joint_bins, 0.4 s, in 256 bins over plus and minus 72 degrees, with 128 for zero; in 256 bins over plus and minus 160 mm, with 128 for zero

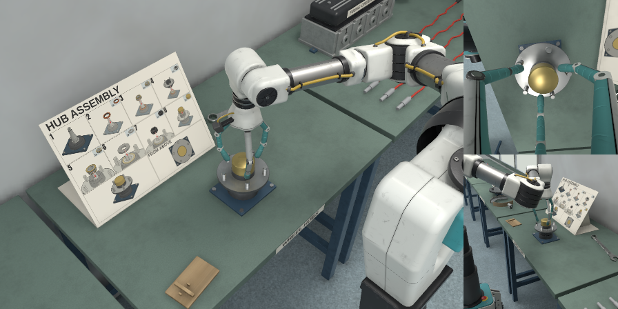R joints 61 40 -77 114 67 -93 105, 509 -127 116, 0 0 -100, 82 -57 0, 76, tips 0 -44 199, 39 22 199, -38 22 200. Torso joints 480. Base. Camera -103 490 1043, 51 -48 -72, -68 -73 0

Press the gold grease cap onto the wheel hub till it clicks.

132 129 132 132 134 122 130 111 128 128 128 128 128 128 128 128 128 128 128 128 128
